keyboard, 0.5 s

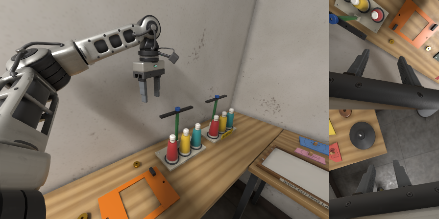R 772 255 -138, 22 97 14, 51 0 -86, 38. L -50 149 440, 0 100 1, -55 1 -83, 60. Base. Head 35 25. Camera 1266, 0 42 91, 100 0 0

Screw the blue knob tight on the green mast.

L> a8 r4 s9
